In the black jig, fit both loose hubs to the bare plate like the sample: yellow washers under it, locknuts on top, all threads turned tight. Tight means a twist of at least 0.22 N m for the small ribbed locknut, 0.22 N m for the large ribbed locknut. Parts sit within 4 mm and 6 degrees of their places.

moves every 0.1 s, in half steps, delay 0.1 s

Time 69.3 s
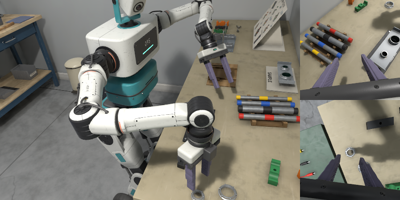C536 R523671363500600500573500569058e449610374 L570659479528580447412500453069e564599588

R498564501
R498558501
R500552500
R500544500
R500532500
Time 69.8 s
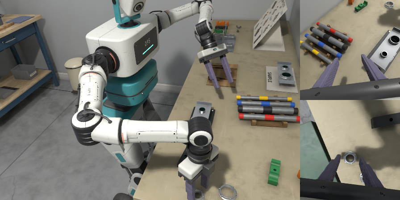C536 R522686363500600500573500569058e448615374 L570659479528580447412500453069e564599589

R500516500
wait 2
R500500500500500500460
R500500500500500500460
R500500500500500500460
hold
R500500500500500500460
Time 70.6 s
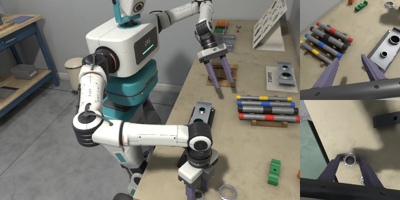C536 R522688363500600500573500569046e448616374 L570659479528580447412500453069e564599589

R500500500500500500490
R500500500500500500490
R500500500500500500490
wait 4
R500482500
R500458500
R500432500
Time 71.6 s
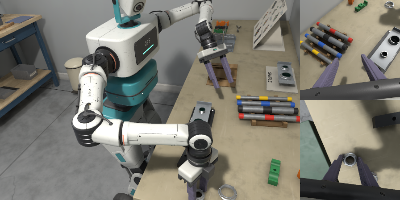C536 R522684363500600500573500569045e448615374 L570659479528580447412500453069e564599588

R498416501
R497408502e503466498
R492410509e496464501
R472434529
R454462548
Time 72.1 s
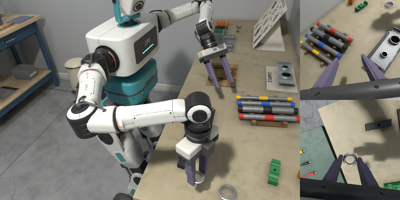C536 R520662366500600499573500569045e446607374 L570659479528580447412500453069e564599588

R454484548
R465496537
R482502519
R495500506
hold
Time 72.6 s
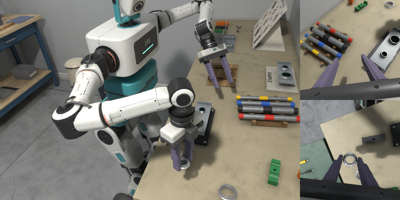C536 R512660374500600500573500569045e438607373 L570659479528580447412500453069e564599588

hold
B500500505
B500500519
B500500537
R502500503 L502500503 B500500550
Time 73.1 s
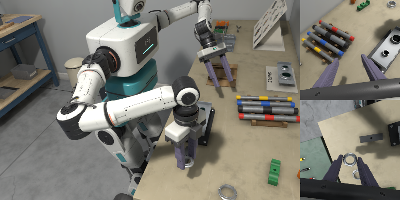C536 R520660377500600500569500573045e446607373 L571659486531580449415500448069e559599594

B500500554
B500500548
B500500534
R500500497 L499500498 B500500515
R498500497502500499500 L498500497
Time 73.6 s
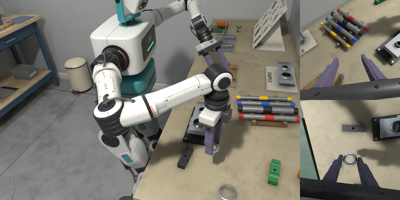C536 R539660389500600499557501582045e467607373 L574659504538580454423500436069e545599609

hold
hold
hold
hold
hold
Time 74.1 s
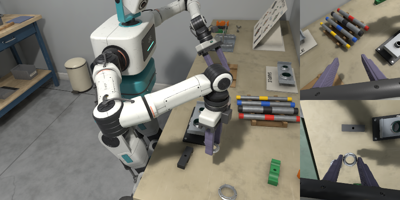C536 R538660388500600500558500582045e466607373 L574659503538580454423500436069e546599609

R500502520500490500500
R502504544500476500500
R504506570500462500500
R505508588500454500500
R505510598500448500500
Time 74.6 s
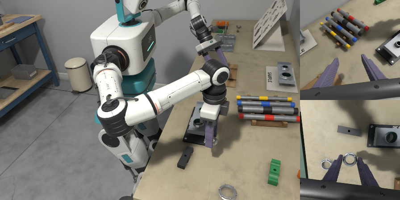C536 R539661402500600500535500594045e470608374 L574659503538580454423500436069e546599609

R504510600503446500500
R504510600503446500500
R506510599500448500500e558498523
R506510599500448500500e562496528
R506508599502446499500e564496534
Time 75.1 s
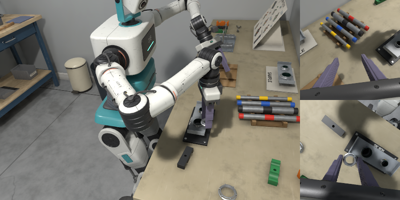C536 R540664429500600500485500599045e485608379 L574659503538580454423500436069e546599609

R506510599503446500500
R506510599502448499500
R505512598500448500500
R504514590500452500500
R503528559502470499500
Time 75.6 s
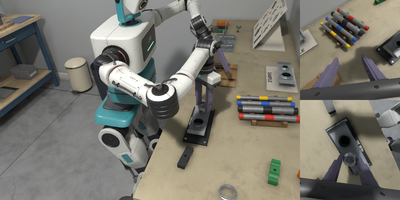C536 R542667456500600500440500580045e504609392 L574659503538580454423500436069e546599609

R501536524502488499500
R500526503
hold
R500500500500500500500
hold
R500500500
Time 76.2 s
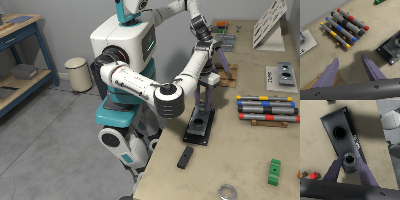C536 R542672459500600500435500576045e505612393 L574659503538580454423500436069e546599609

R502506499
R502512499
R500516500
R500516500
R500510500
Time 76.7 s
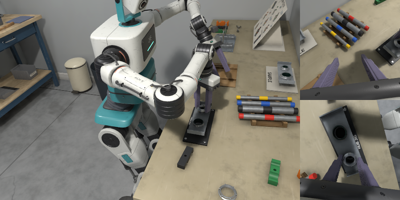C536 R542675459500600500435500576045e505613393 L574659503538580454423500436069e546599609

hold
hold
R500500500500546500500
R500500500500592500500
R500500500501610502500
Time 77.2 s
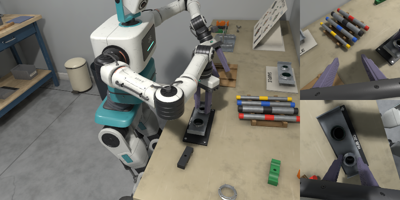C536 R542676459500600500455500589045e505614393 L574659503538580454423500436069e546599609

R502500499501612502500e499496498
R502500499500612500500
R502500499500610500500
R502500499500610500500
R502500499500612500500
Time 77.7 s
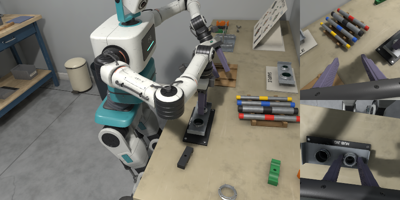C536 R542676459500600500554500584045e505614393 L574659503538580454423500436069e546599609

R502500499500612500500
R502500499500612500500
R502500499500612500500
R502500499499612498500e500498500
R500500500499612498500
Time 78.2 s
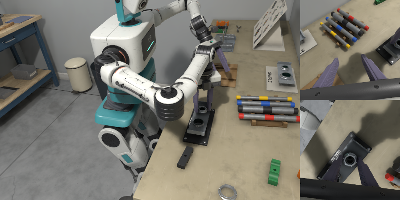C536 R542676459499600501600501495045e505614393 L574659503538580454423500436069e546599609

R500500500500612500500
R500500500500612500500
R500500500500612500500
R500500500500610500500e500496500
R500500500500610500500
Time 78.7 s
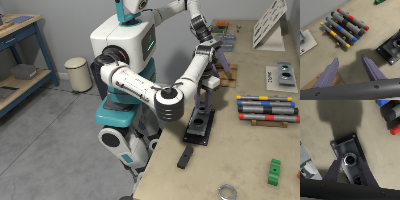C536 R542676459500600500546500411045e505615393 L574659503538580454423500436069e546599609

R500500500500612500500
R500500500500612500500
R500500500500612500500
R500500500500612500500
R500500500500612500500
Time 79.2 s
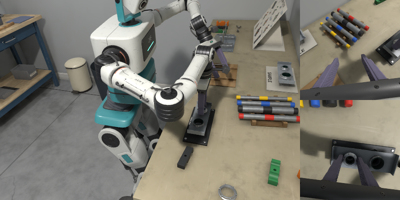C536 R542676459500600500446500416045e505616393 L574659503538580454423500436069e546599609

R500500500500610500500
R500500500500610500500e501498502
R501500502500604500510
R501500502500566500508
R500500500500524500500
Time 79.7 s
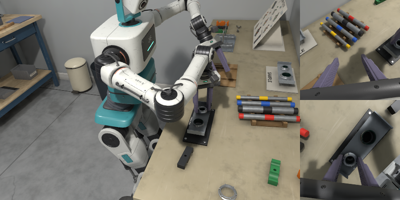C536 R542676459500600500400500498045e505616393 L574659503538580454423500436069e546599609

hold
R500500500500492500500
R500500500500454500500
R500500500500412500500
R500500500500392500500
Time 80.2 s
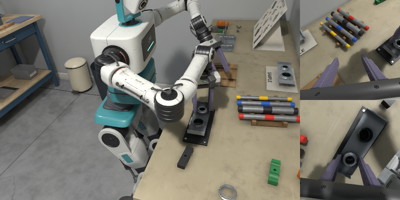C536 R542676459500600500402500479053e505616393 L574659503538580454423500436069e546599609

R500500500500388500500
R500500500500388500500
R500500500500390500500
R500500500500390500500e500494500
R500500500500388500500
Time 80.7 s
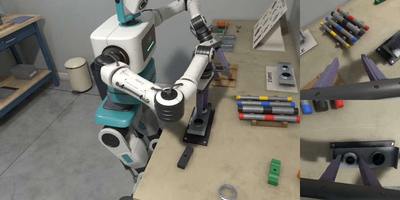C536 R542676459500600500469500405053e505615393 L574659503538580454423500436069e546599609

R500500500502388499500
R500502500502388499500
R500500500500388500500
R500500500499390498500
R500500500499390498500
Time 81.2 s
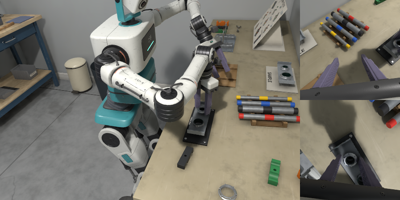C536 R542676459500600500567500426053e505615393 L574659503538580454423500436069e546598609

R500500500500388500500
R500500500500388500500e501492502
R500500500500388500500
R500500500500388500500
R500500500500390500500
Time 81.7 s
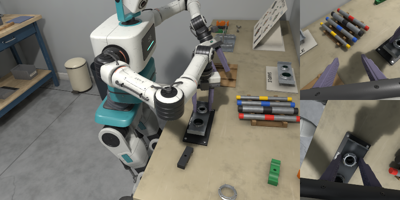C536 R542676459500600500598500521053e505614393 L574659503538580454423500436069e546598609

R500500500500390500500
R500500500500388500500
R500500500500388500500
R500500500500390500500
R500500500500390500500
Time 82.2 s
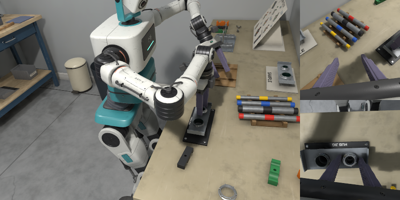C536 R542676459500600501531500595053e505614393 L574659503538580454423500436069e546598609

R500500500499388498500
R500500500499388498500
R500500500500396500500
R500500500500434500500
hold
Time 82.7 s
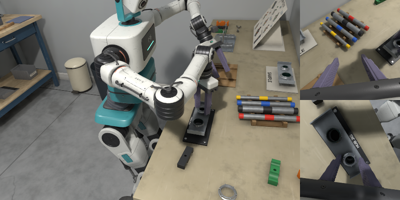C536 R542676459500600500438500579053e505614393 L574659503538580454423500436069e546598609

hold
R500500500500500500460
R500500500500500500460
R500500500500500500460
hold
R500500500500500500460
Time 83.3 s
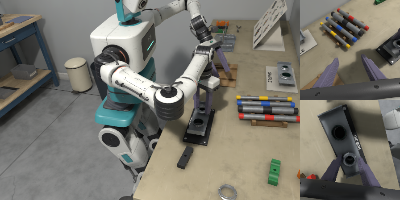C536 R542676459500600500435500576045e505614393 L574659503538580454423500436069e546598609

R500500500500500500490
R500500500500500500490
R500500500500500500490
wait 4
R500500500500544500500e501494502
R500500500500588500500
R500500500500602500500
R500500500500602500500
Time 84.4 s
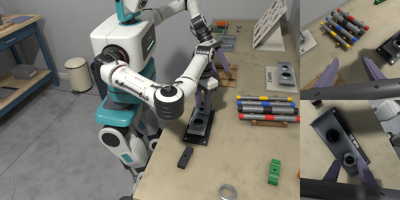C536 R542676459500600500471500596045e505614393 L574659503538580454423500436069e546598609

R500500500500604500500
R500500500501604502500e501498502
R500500500501604502500
R500500500500604500500
R500500500500604500500
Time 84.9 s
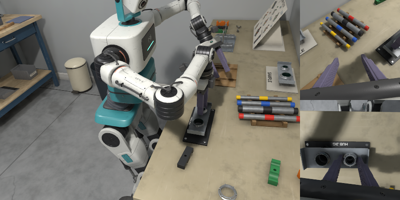C536 R542676458500600500563500578045e505614393 L574659503538580454423500436069e546598609

R501500502500604500500
R501500502500604500500
R501500502500604500500e501498502
R501500502500604500500
R501500502502602499500
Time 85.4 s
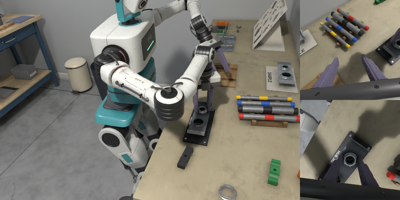C536 R542676458500600500600500492045e505614393 L574659503538580454423500436069e546598609

R501500502502602499500
R501500502500604500500
R501500502500604500500e500494497
R501500502502604499500
R501500502502604499500
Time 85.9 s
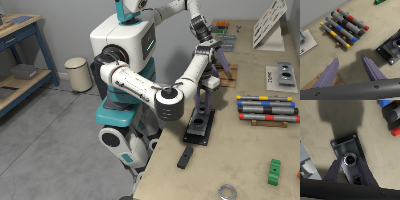C536 R542676458500600500550500413045e505614393 L573659503538580454423500436069e546599609

R501500502500604500500
R501500502500604500500
R501500502502604499500
R501500502502604499500
R501500502500604500500
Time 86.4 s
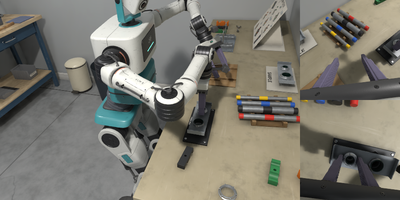C536 R542676459500600500456500410045e505615393 L574659503538580454423500436069e546599609

R501500502500604500500
R500500500502602499500
R500500500502602499500
R500500500500596500510
R500500500500562500508
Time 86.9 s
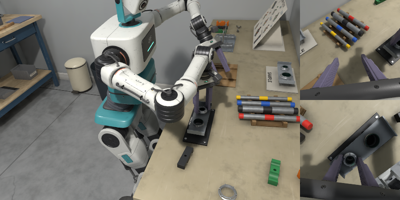C536 R542677459500600500401500485045e505617394 L574659503538580454423500436069e546599609

hold
hold
hold
hold
R500500500500492500500
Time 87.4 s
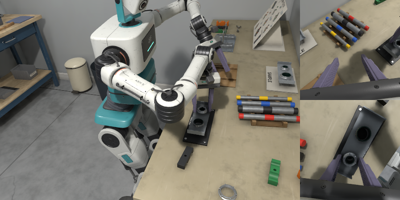C536 R542676459500600500400500503053e505617394 L574659503538580454423500436069e546599609

R500500500500454500500e500494500
R500500500500412500500
R502500499500394500500
R502500499500390500500
R500500500500388500500
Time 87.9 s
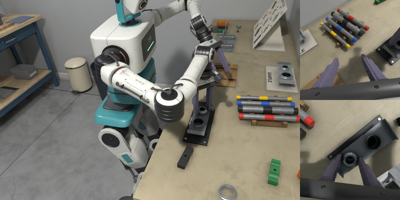C536 R542677459500600500418500442053e505616393 L574659503538580454423500436069e546599609

R500500500500388500500
R500500500500388500500
R500500500500388500500e500492500
R500500500502388499500
R500500500502390499500
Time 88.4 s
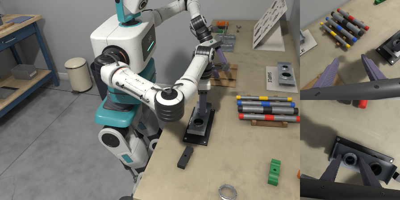C536 R542676459500600500510500400053e505615393 L574659503538580454423500436069e546598609

R500500500500390500500
R500500500500388500500
R500500500500388500500
R500500500500388500500
R500500500499390498500
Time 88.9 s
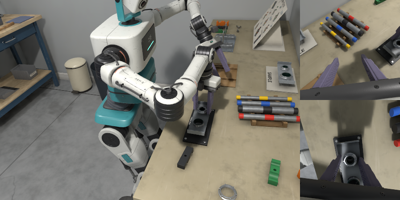C536 R542676459500600500591500459053e505615393 L574659503538580454423500436069e546598609

R500500500499390498500
R500500500500388500500
R500500500500388500500
R500500500500390500500
R500500500500388500500e501490502
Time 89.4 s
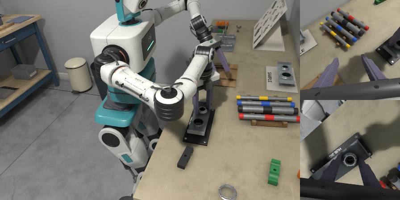C536 R542676459500600500581499558053e505615393 L574659503538580454423500436069e546598609

R500500500500388500500
R500500500500390500500
R500500500500390500500
R500500500499388498500
R500500500499388498500
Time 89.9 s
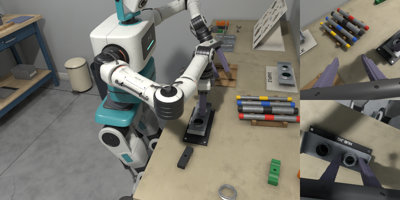C536 R542676459500600501491499600053e505613393 L574659503538580454423500436069e546598609

R500500500500396500500
R500500500500436500500
R500500500500476500500
hold
R500500500500500500460
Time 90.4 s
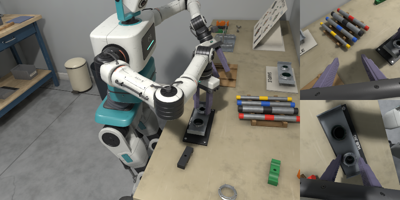C536 R542676459500600501435499576053e505613393 L574659503538580454423500436069e546598609

R500500500500502500460
R500500500500502500460
R500500500500500500460
R500500500500500500490
R500500500500500500490
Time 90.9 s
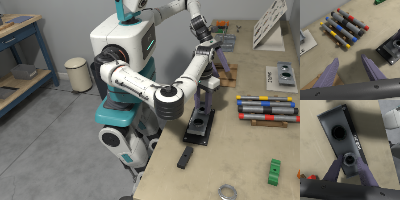C536 R542676459500600501436499577044e505613393 L574659503538580454423500436069e546598609

R500500500500500500490
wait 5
R500500500500546500500
R500500500500594500500
R500500500500610500500
R500500500500610500500
R500500500500612500500
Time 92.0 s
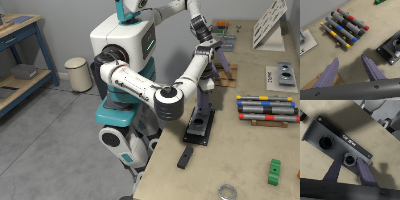C536 R542677459500600500505500600044e505614393 L574659503538580454423500436069e546598609

R498500501501612502500
R498500501501612502500
R498500501501612502500
R500500503500612500500e502498503
R500500503500610500500
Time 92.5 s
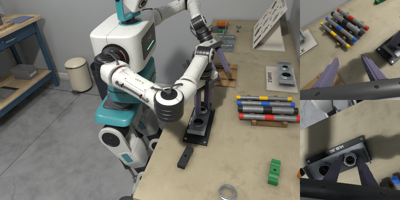C536 R542677458500600500589500545044e505615393 L574659503538580454423500436069e546598609

R500500503501610502500
R500500503501612502500
R501500502502612499500
R501500502502612499500
R501500502501612502500e501502502
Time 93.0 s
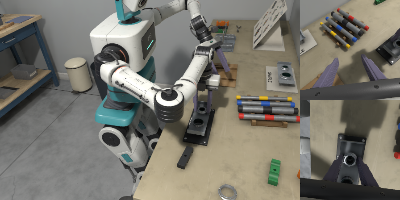C536 R542677458500600500584500445044e505617393 L574659503538580454423500436069e546598609

R501500502500612500500
R501500502500610500500
R501500502502610499500
R501500502502612499500
R501500502500612500500e500502500
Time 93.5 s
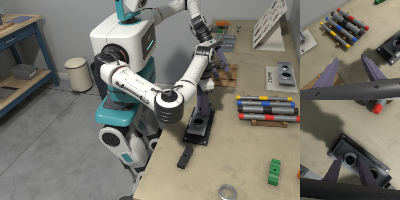C536 R542677459500600500495500400044e505618394 L574659503538580454423500436069e546598609

R501500502500612500500
R501500502500612500500
R503500500502612499500
R503500500502612499500
R502500499500612500500e499502498
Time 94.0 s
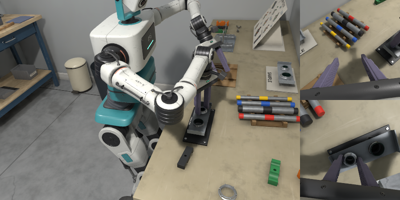C536 R542677459500600500411500455044e505619394 L574659503538580454423500436069e546598609

R500500500500604500510
R500500500500564500508
R500500500500524500500
hold
hold
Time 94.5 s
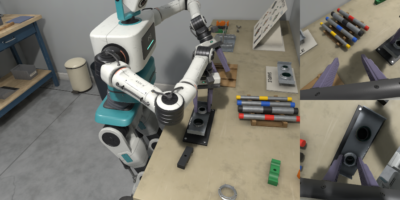C536 R542677459500600500400500504052e505620394 L574659503538580454423500436069e546598609

hold
R500500500500492500500
R500500500500452500500
R500500500500410500500
R500500500500392500500
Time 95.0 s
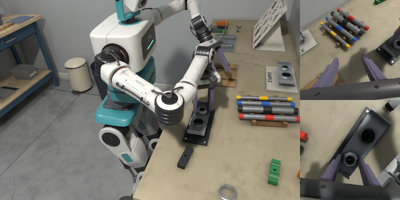C536 R542677459500600500405500469052e505619394 L574659503538580454423500436069e546598609

R500500500500390500500
R500500500500390500500
R500500500500388500500
R500500500502388499500
R500500500502388499500
